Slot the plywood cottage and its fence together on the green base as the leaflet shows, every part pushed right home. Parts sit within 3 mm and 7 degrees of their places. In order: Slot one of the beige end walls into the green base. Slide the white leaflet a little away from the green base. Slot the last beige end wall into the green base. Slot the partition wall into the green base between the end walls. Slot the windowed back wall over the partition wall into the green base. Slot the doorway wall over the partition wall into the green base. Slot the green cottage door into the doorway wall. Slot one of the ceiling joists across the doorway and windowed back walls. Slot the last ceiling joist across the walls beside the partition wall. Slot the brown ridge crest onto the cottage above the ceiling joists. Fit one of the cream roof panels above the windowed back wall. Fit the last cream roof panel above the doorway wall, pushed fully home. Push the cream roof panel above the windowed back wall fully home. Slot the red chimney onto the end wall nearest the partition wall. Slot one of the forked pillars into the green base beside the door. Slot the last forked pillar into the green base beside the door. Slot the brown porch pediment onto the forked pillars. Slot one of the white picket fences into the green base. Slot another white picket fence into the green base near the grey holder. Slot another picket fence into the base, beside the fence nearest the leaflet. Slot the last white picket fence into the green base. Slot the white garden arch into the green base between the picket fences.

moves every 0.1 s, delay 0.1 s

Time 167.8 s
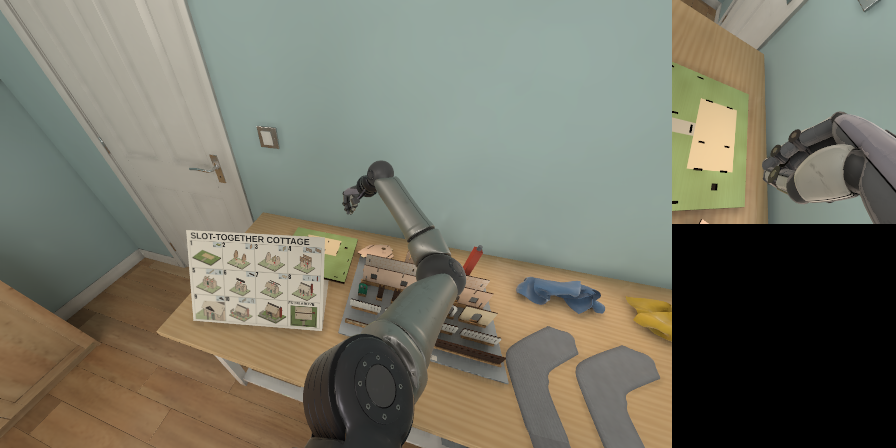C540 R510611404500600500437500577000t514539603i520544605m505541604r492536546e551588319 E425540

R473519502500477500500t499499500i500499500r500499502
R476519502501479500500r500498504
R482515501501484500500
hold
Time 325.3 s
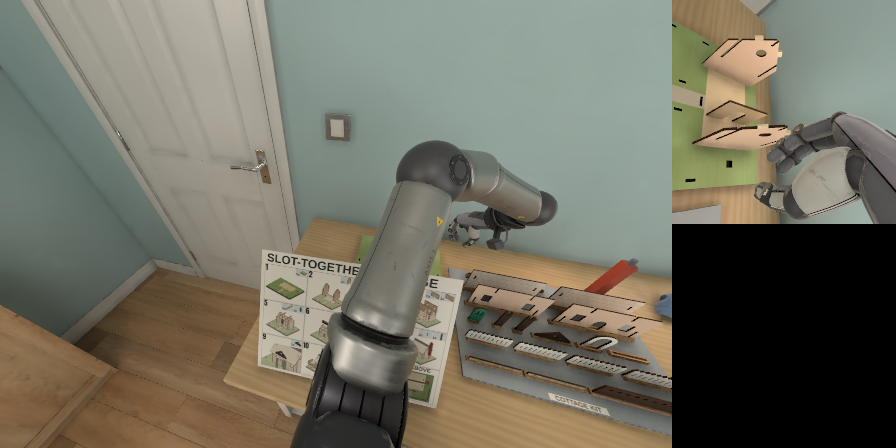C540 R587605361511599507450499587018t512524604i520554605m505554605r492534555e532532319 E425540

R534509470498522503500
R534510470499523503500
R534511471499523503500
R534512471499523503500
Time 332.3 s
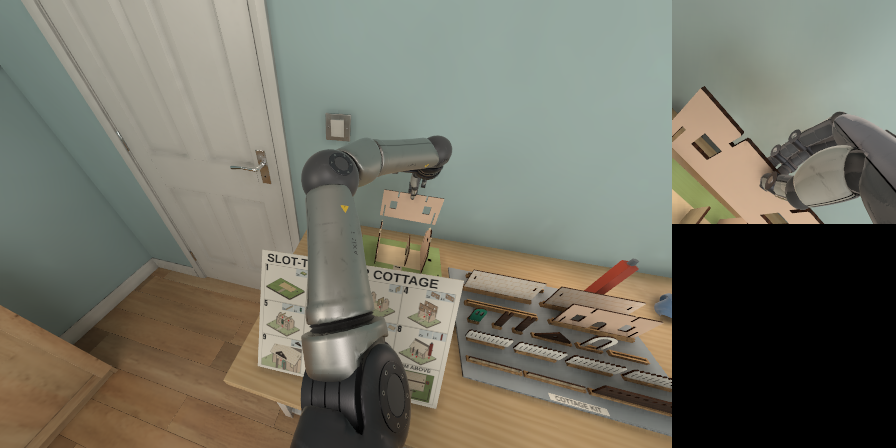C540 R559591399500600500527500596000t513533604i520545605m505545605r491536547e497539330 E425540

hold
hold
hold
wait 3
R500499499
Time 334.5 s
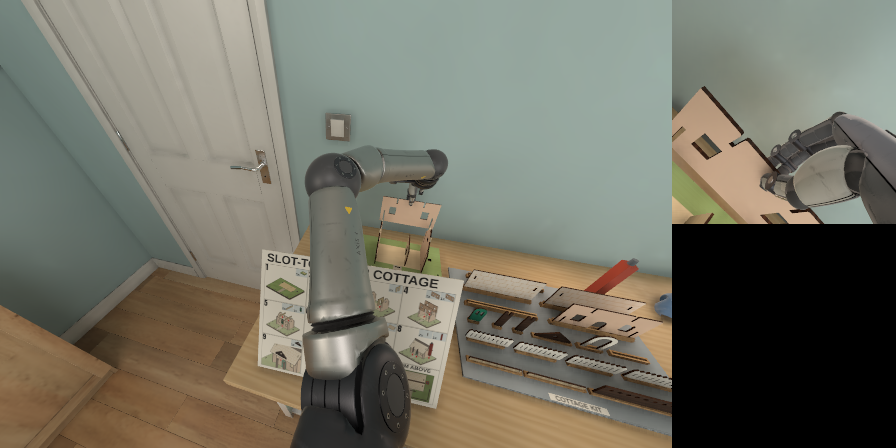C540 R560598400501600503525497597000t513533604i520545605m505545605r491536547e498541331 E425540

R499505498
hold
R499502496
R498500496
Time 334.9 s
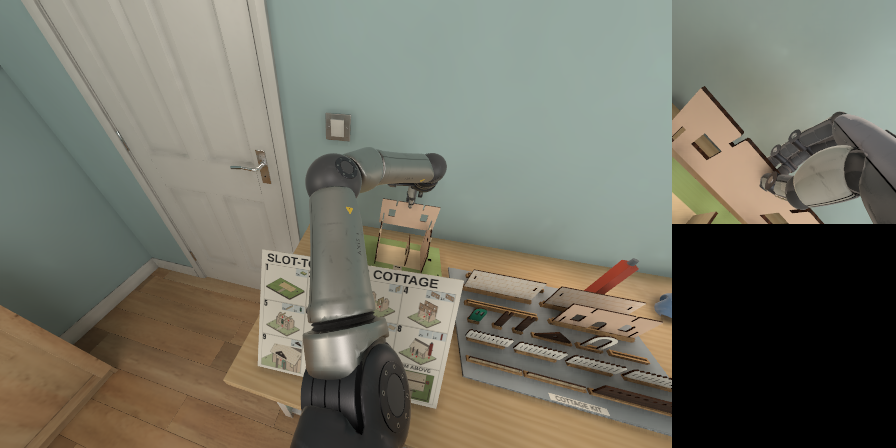C540 R560600400501600503525497597000t513533604i520545605m505545605r491536547e498541331 E425540

R498500496
R499500497
R499501498
R499502499
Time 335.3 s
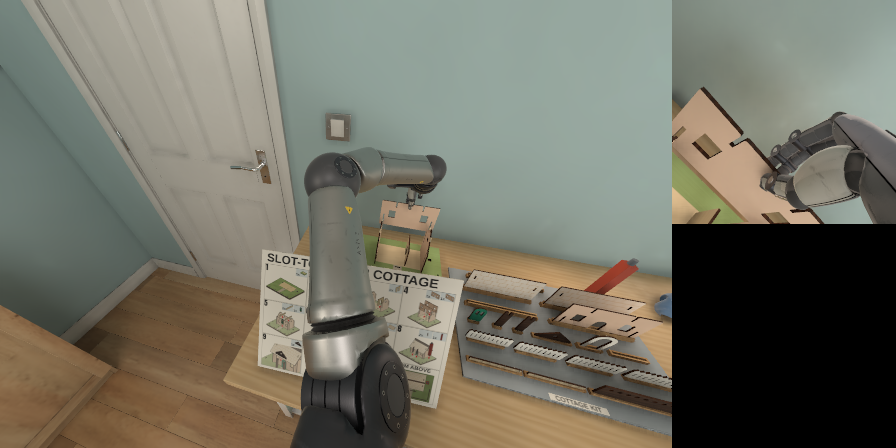C540 R559601399501600503526497597000t513533604i520545605m505545605r491536547e498541331 E425540

R499502500
R499503501
R499503501
R499505501
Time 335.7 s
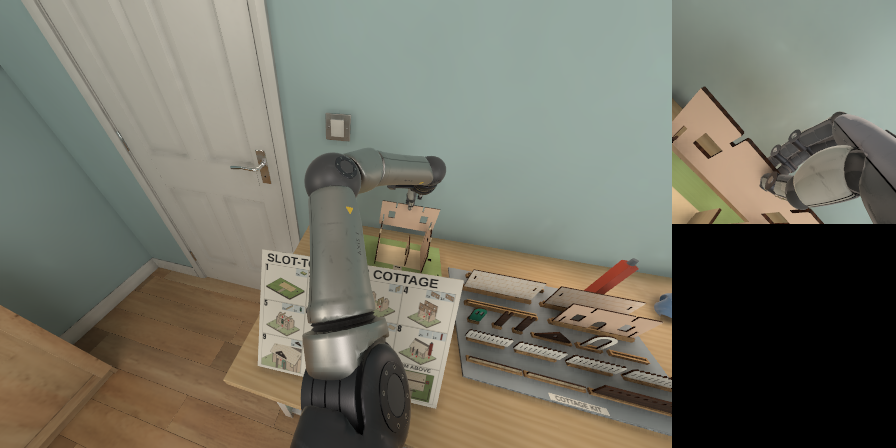C540 R559601399501600503526497597000t513533604i520545605m505545605r491536547e498541331 E425540

R500505500
R500506499
R499507499
R498508499e500505503
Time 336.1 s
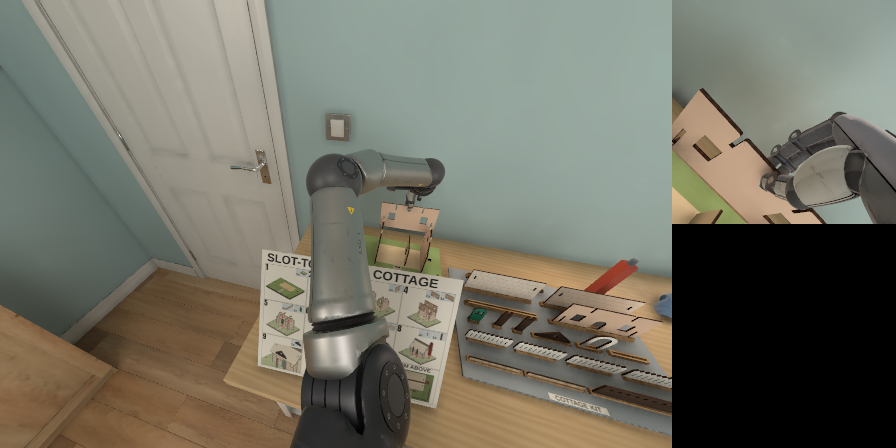C540 R559603400501600503525497597000t512533604i520545605m505545605r491536547e498541331 E425540

R498508500
R499507499
R499507499
R500508499
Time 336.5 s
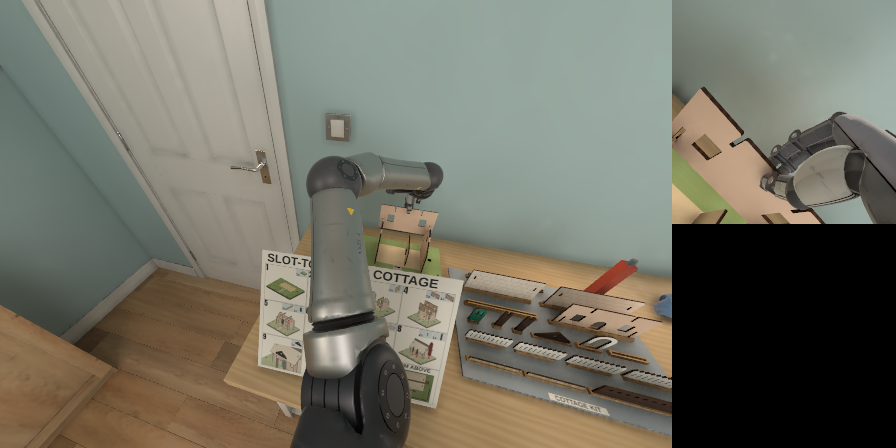C540 R559605400501600503525497597000t512533604i520545605m505545605r491536547e498543332 E425540

R500508500
R500508500
R499508499
R499509499
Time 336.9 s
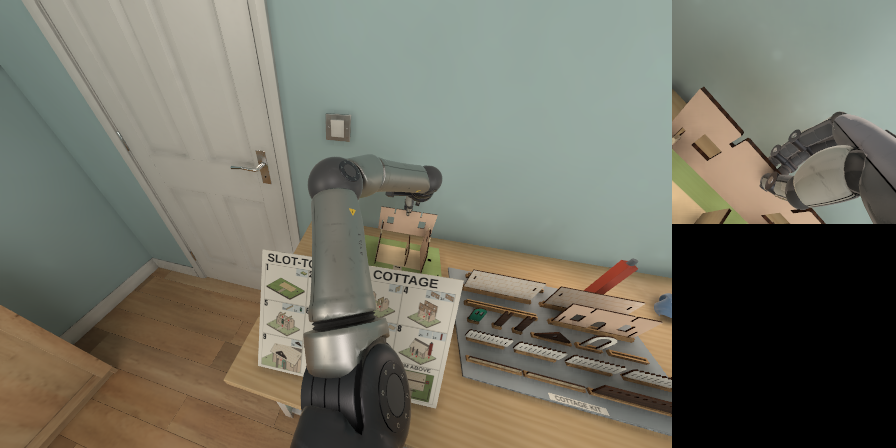C540 R559608400501600503525497597000t512533604i520545605m505545605r491536547e499543332 E425540

R499509498
R499508498
R499507499
R499506499
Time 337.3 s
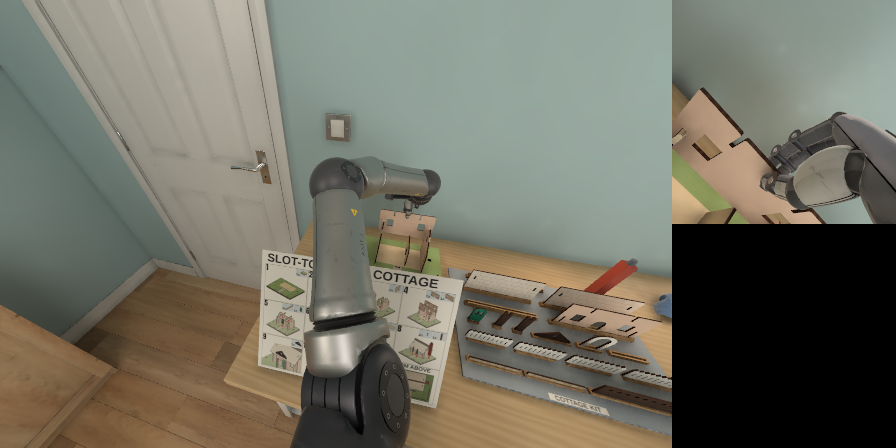C540 R559610400501600503525497597000t512533604i520545605m505545605r491536547e500543332 E425540

R500506500t502513495i499495498m499495498r500501500
R500505500
R500505500
R500505499
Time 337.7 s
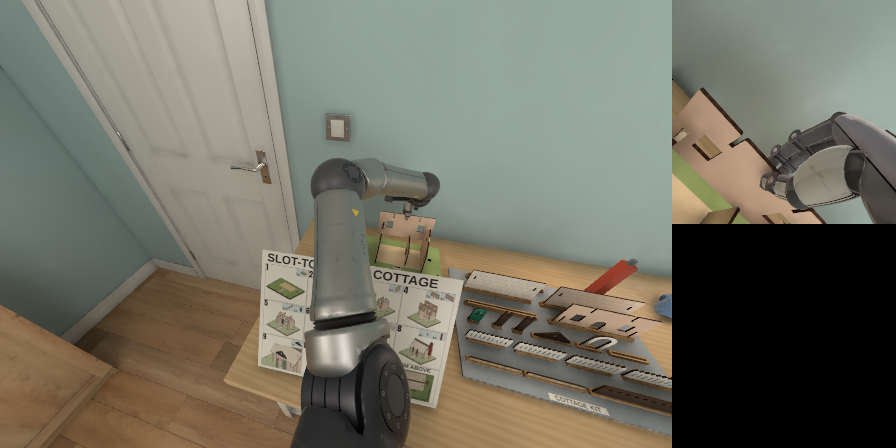C540 R559612400501600503525497597000t513533604i520545605m505545605r491536547e500544333 E425540

R499505499
R499505499
R499505499
Re499505502
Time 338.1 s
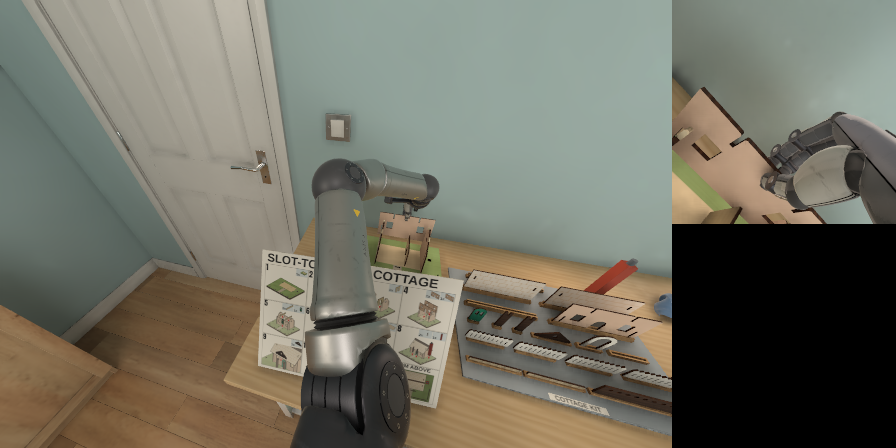C540 R559613400501600503525497597000t513533604i520545605m504545605r491537547e500544333 E425540

hold
hold
hold
hold
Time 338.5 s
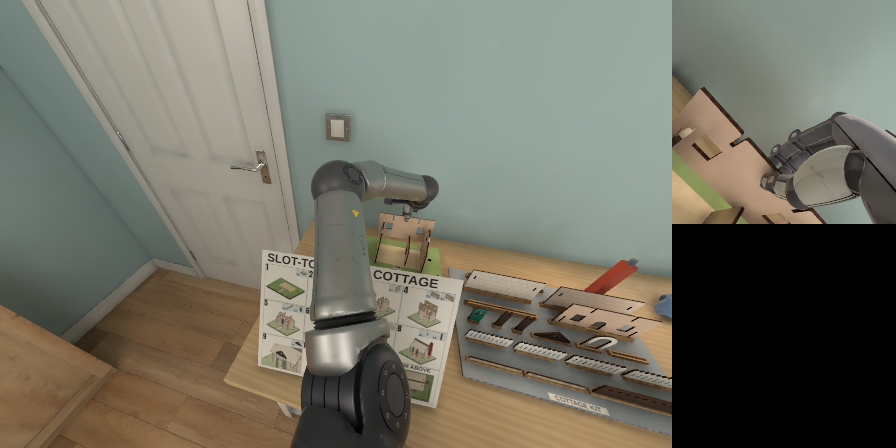C540 R559614400501600503525497597000t513533604i520545605m504545605r491537547e500545333 E425540

R500502499t502519491i498491496m500491495
R500503499t503527486i497487494m500487492
R500505499
R500505499
R500506498m501488494
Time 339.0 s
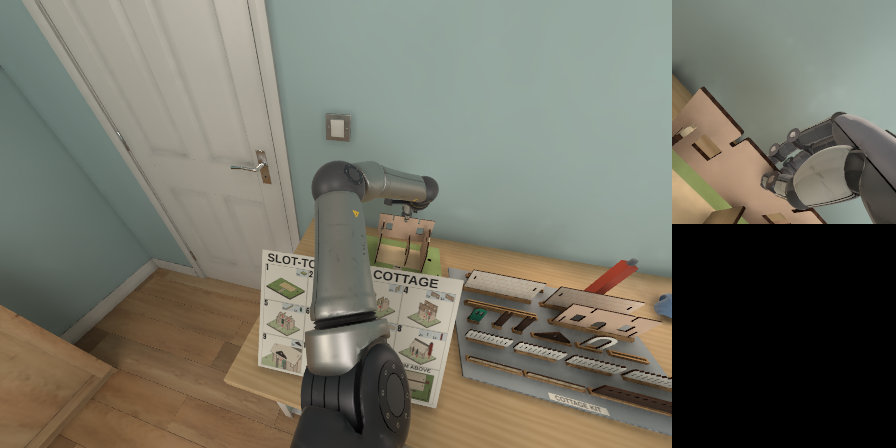C540 R559615400501600503525497597000t513534604i522544605m503544605r491537547e500545333 E425540

R499506498t504527486
R499507499
R498508499
R498509499
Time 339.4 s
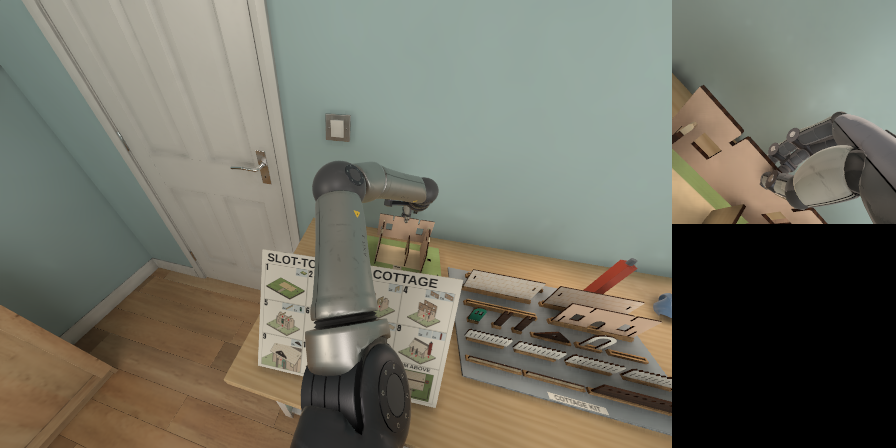C540 R560615400502600503526496597000t513534604i523544605m506544605r491537547e500545334 E425540

R498510500
R499500500500500500500
Rm498487493
hold
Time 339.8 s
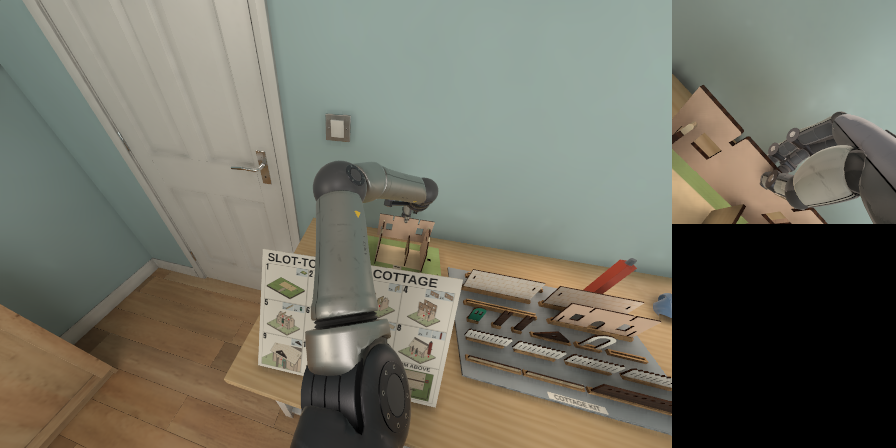C540 R560615400502600503526496597000t513534604i523544605m506544605r491537547e501545334 E425540

hold
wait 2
R498502499499499500500
R498503499
R499505499
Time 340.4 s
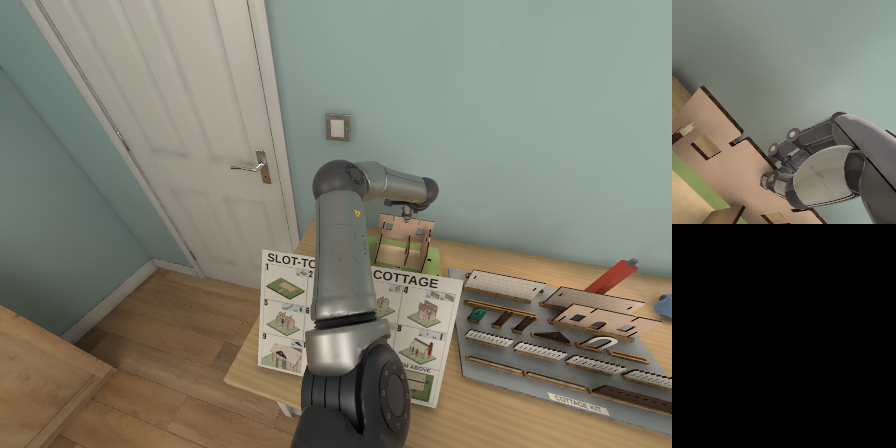C540 R559615400502600503526496597000t513534604i523544605m504544605r491537547e501545333 E425540

R499507499
R499509499
R499510499
hold
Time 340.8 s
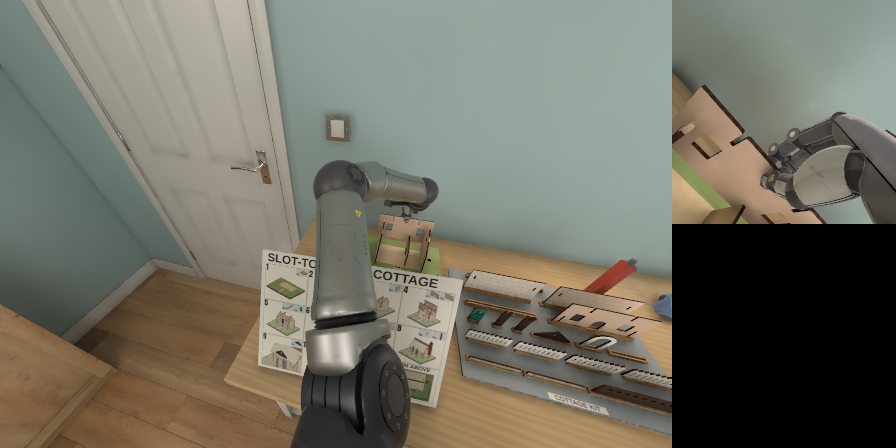C540 R560615400502600503525496597000t513534604i523544605m504544605r491537547e501545334 E425540

R499500500
hold
R499500500500500500500
hold
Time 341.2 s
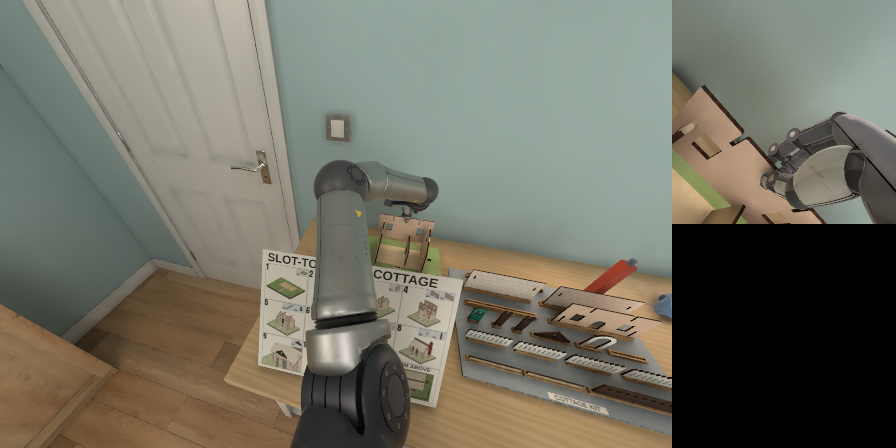C540 R560615400502600503525497597000t513534604i523544605m504544605r491537547e501545333 E425540

R499501499
hold
R499499499
hold
hold
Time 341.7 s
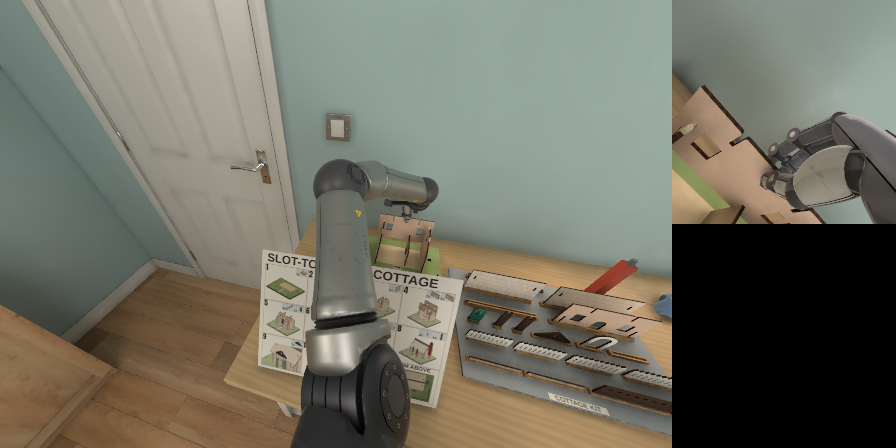C540 R560615400502600503525496597000t513534604i523544605m504544605r491537547e501544333 E425540

hold
hold
Rt502527486i494487494m500487492
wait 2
R500500499t502521491i496490496m501489494
R500501499t501507497i499496498m501496498
Rt501499500i501501500m500501500
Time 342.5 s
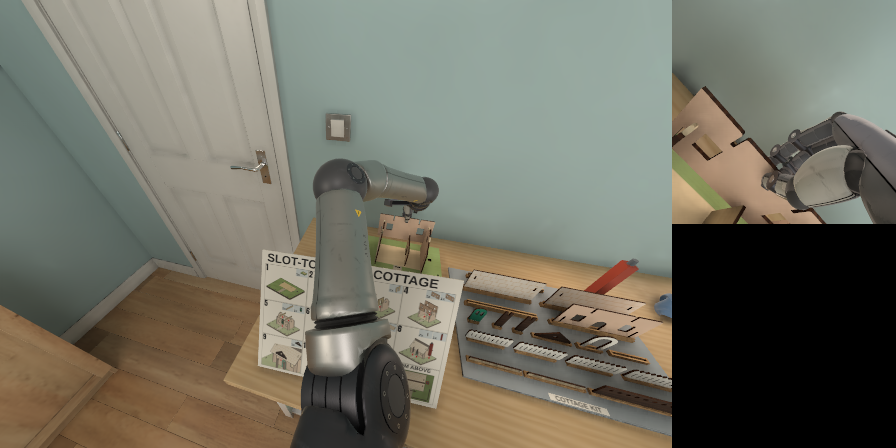C540 R559615400502600503525496597000t512534604i520545605m504544605r491537547e501544333 E425540

Rt500498500i501502500m498502500
R500497499t500497500i501503500m498503500
R500493499t500496500i501504500m499504500
R499487499t500494500i500506500m500506500r500499504
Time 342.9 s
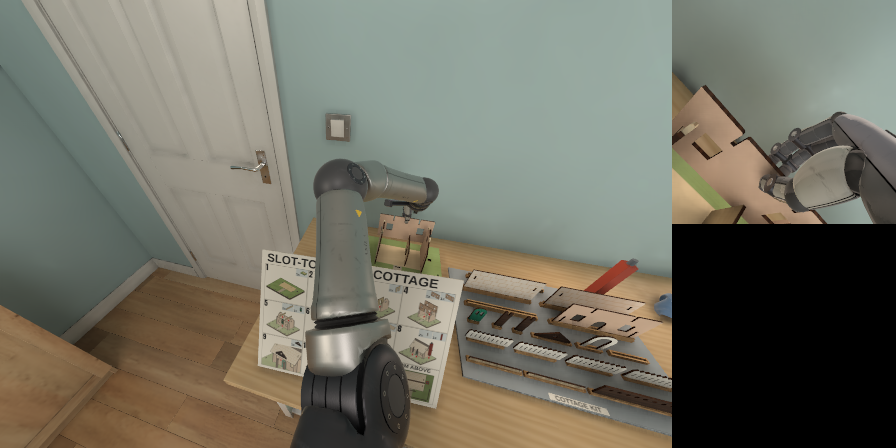C540 R560615400502600503525497597003t513531604i521547605m504547605r491537547e501544333 E425540

R499485499t500496500r500497505
R498488498m501504500r500498505
Ri499501500r500499505
Rm501501500
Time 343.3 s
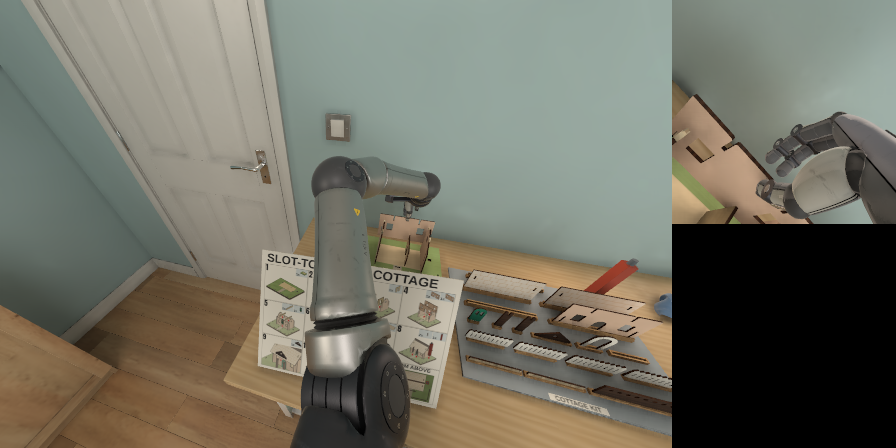C540 R559611400502600503525496597014t513526604i521552605m504552605r492534551e500543332 E425540

Rr500500503
Rt500503500i500496500m501496500
Rt500504500m500495500
Ri500495500m500495500
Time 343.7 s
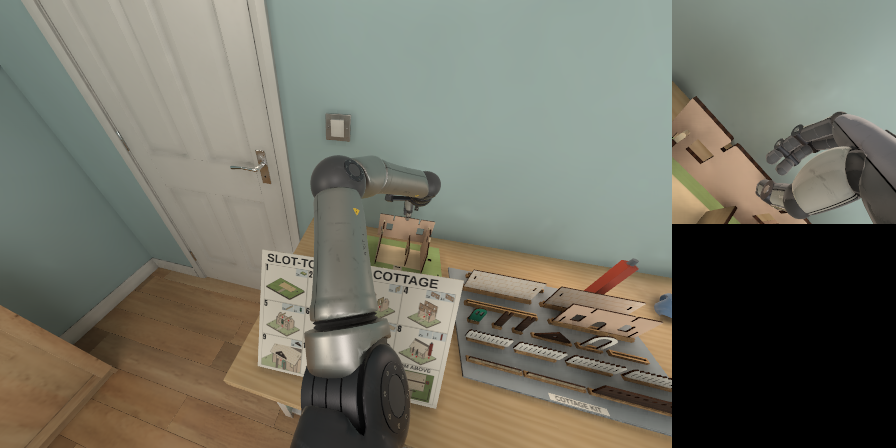C540 R559611399502600503525496597014t513526604i520552605m505553605r492534555e500542332 E425540

Rt500504500i500495500m500495500
Ri500495500m500495500
Rt500503500i500495500m500495500
Rt500503501i500495500m500495500
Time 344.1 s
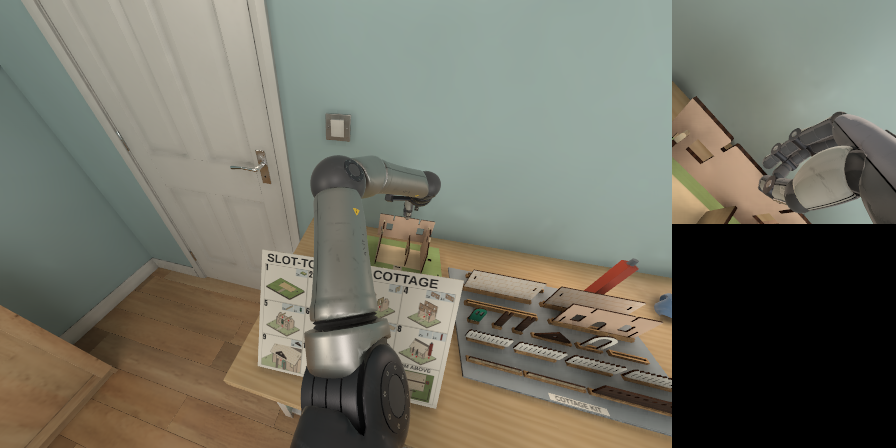C540 R559611399502600503525496597003t513531604i520546605m505546606r492534555e500542332 E425540

Rt500504501
Rt500504500
Rt500505498i499497499m500497499
Rt500507497m499497498r500500499
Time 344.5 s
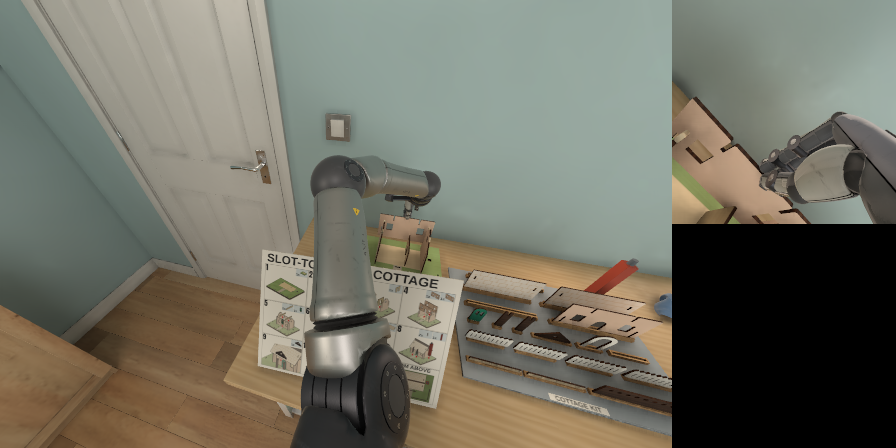C540 R559611400502600503525496597000t513534605i521542606m506542606r492534555e500542332 E425540

Rt501509496i498496498m499496497r500500497
Rt500507498i499497499m499497498
Rt500504499i499498499m500498499
Rr500500498
R500498500
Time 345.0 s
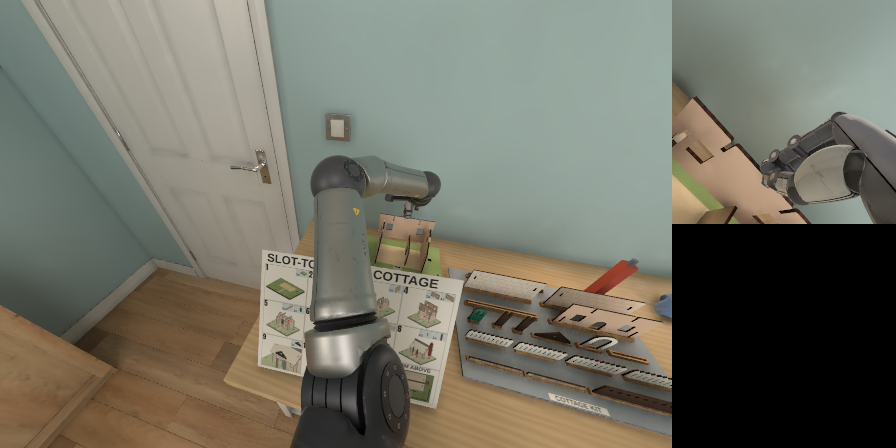C540 R559611399502600503525496597000t512536604i520542605m505541605r492534553e500542332 E425540

R500497500t501504499
Rm500499499
R500500499r500500501
R499502499i500501500
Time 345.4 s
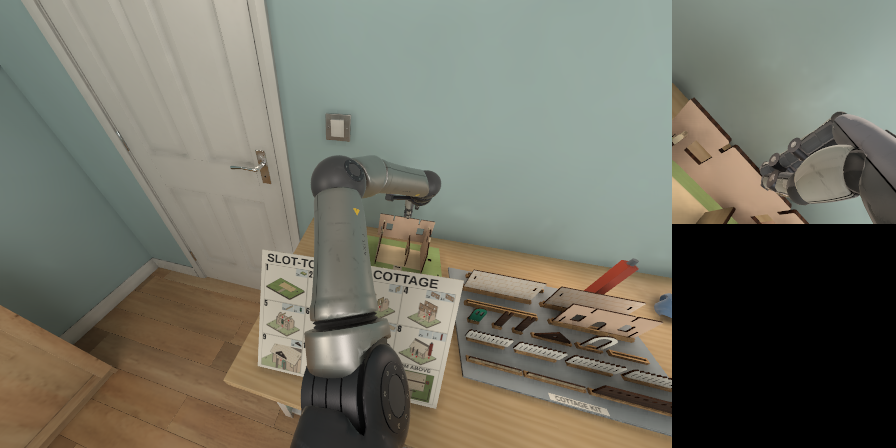C540 R560610400502600503525496597000t512534605i519540605m505541605r492534551e500542332 E425540

R499503500
R498503500
R497503500t501504499
R497504499t502513495i499496498m500495498
